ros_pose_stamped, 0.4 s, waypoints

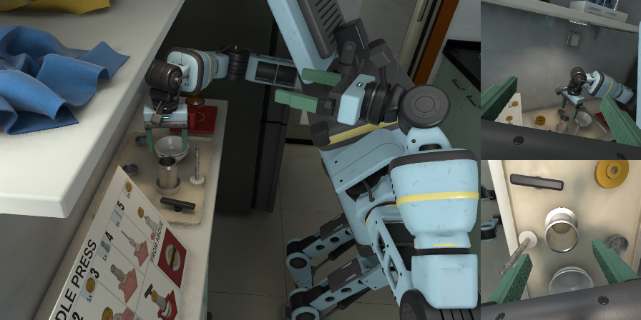R 560 14 152, 0 2 -100, 99 17 0, 80. L 275 264 488, 89 -45 -7, -46 -89 -5, 110. Base. Camera 374 886 789, -2 -79 -61, -100 -3 7
right_pose: {position: {x: 0.5597, y: 0.0136, z: 0.1515}, orientation: {x: -0.644, y: -0.765, z: -0.008, w: 0.009}}
right_gripper: {position: 0.0800}
left_pose: {position: {x: 0.2749, y: 0.2642, z: 0.4883}, orientation: {x: 0.707, y: -0.190, z: 0.666, w: 0.142}}
left_gripper: {position: 0.1100}
base: {forward: 0.0000, left: 0.0000, turn_left: 0.000}

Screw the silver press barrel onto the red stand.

right_pose: {position: {x: 0.5612, y: 0.0242, z: 0.1339}, orientation: {x: -0.609, y: -0.793, z: 0.000, w: 0.001}}
left_pose: {position: {x: 0.2744, y: 0.2639, z: 0.4897}, orientation: {x: 0.706, y: -0.190, z: 0.667, w: 0.142}}
base: {forward: 0.0000, left: -0.0002, turn_left: 0.000}
